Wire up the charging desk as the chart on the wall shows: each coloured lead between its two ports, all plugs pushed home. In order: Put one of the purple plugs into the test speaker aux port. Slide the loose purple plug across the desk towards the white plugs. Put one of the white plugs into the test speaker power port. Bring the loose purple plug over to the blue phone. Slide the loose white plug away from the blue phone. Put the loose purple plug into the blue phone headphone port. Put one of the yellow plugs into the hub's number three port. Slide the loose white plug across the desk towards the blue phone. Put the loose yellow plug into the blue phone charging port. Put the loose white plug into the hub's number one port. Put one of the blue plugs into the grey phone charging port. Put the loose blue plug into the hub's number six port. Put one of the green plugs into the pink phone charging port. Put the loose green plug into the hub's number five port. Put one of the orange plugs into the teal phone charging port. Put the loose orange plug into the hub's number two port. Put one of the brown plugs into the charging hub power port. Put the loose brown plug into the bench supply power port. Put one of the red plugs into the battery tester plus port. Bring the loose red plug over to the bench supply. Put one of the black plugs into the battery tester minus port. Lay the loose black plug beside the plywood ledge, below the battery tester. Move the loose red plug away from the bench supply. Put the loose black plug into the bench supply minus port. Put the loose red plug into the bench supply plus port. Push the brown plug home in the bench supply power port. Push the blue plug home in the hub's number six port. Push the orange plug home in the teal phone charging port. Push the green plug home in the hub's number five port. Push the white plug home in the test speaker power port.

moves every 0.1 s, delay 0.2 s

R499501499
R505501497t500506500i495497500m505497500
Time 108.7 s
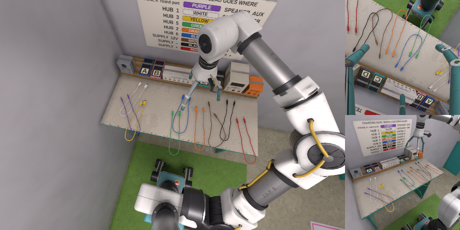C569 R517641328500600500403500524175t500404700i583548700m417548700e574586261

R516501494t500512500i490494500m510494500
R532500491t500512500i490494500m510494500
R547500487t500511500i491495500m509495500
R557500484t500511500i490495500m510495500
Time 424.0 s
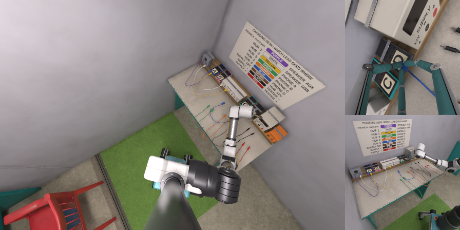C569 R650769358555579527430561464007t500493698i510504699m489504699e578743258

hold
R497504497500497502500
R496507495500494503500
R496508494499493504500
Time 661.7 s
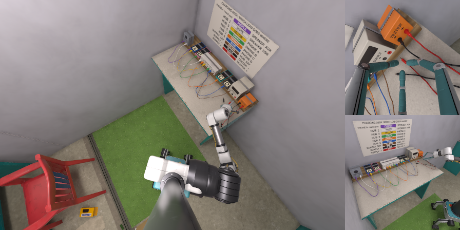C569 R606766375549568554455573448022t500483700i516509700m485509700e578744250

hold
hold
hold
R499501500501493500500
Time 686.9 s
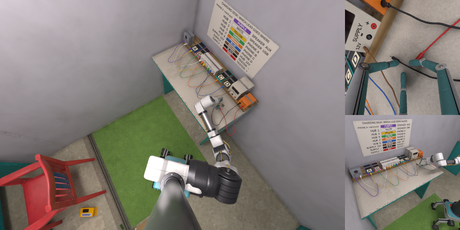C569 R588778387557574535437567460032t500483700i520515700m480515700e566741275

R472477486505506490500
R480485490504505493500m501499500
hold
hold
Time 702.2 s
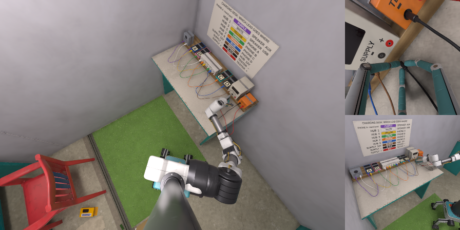C569 R613785400559561553454579459010t500488699i511505700m489505700e582735272

hold
R500502500m504501499
hold
hold
R499500499
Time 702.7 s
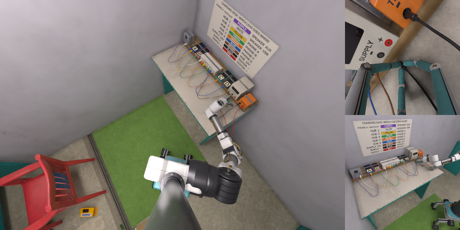C569 R614786400559561553454579459008t500489698i510503699m490503699e582735273

R499497499
R497493497
R494488496500501500500
R491482497500505501500
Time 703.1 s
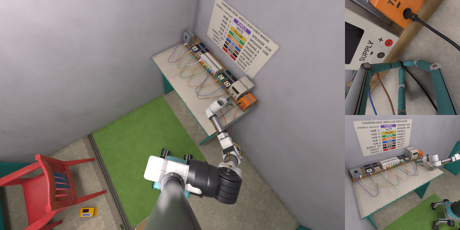C569 R613785399559562553454579459009t500489698i511504699m490504699e582735272

R490477498499509501500
R490473502499511501500
R492474504499511501500
R497479505499508501500
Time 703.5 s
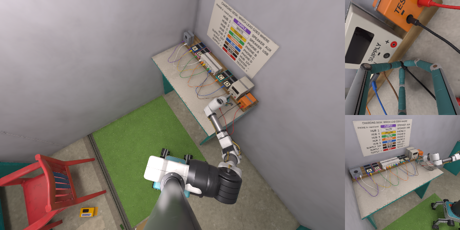C569 R611778398562563548450578462009t500489698i511504699m490504699e580735275

R501485505
R503492503
R502495502500501500500
hold
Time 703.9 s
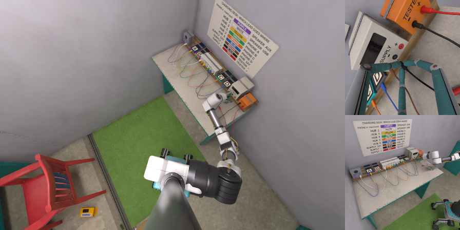C569 R611773400564564543447577465009t500489698i511504699m490504699e578733280

hold
hold
R500501500500501500500
R500501501500502500500
R501501501500504500500
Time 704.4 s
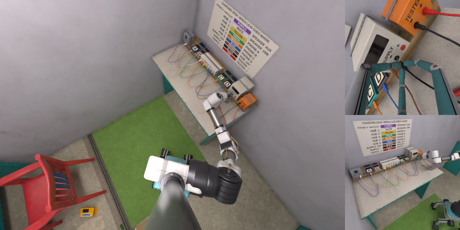C569 R611772400564564542447577465009t500489698i511504699m490504699e578733280

R501501502500504500500
hold
hold
hold
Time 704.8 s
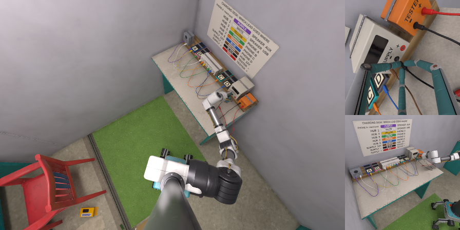C569 R612773400566564540445577467009t500489698i511504699m490504699e577732282

hold
hold
R500500499
hold
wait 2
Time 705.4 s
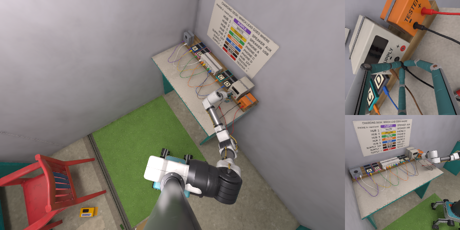C569 R613772400566564540445577467009t500489698i511504699m490504699e577732283

R500499500
hold
R500499501
hold
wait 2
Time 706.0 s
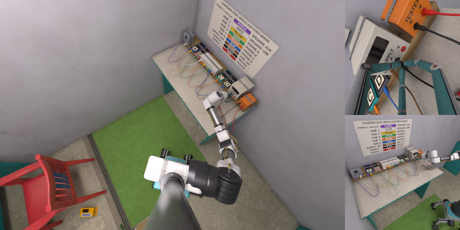C569 R613772401566564540445577467009t500489698i511504699m490504699e577732283

hold
R500500500
hold
R501500500
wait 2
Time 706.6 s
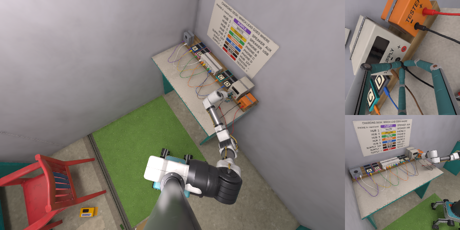C569 R613772401566564540445577467009t500489698i511504699m490504699e577732283

hold
R500500500
hold
R501501501
hold
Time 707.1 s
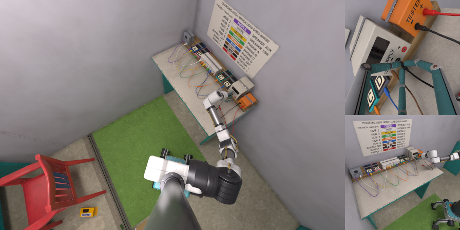C569 R614772401566564540445577467009t500489698i511505699m490505699e577732283

hold
hold
hold
Rt500504499i491496497m508496497
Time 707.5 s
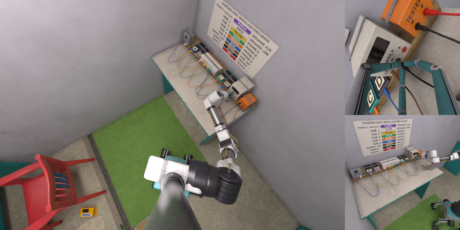C569 R614772401566564539445577467009t500489698i511505699m490505699e577732283

Rt500510497i485492494m515492494
Rt500513495i480490491m520490491
Ri480491491
R500500500t500509497i484492493m516491493
R500499500t500508498i485492494m515492494
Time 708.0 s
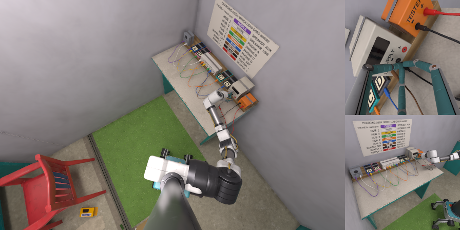C569 R614772401566564540445577467000t500496696i505502697m495502697e577732283

R501499500t500495502i501501501m499501501
R501500501t500495503i503503502m496502502
hold
hold
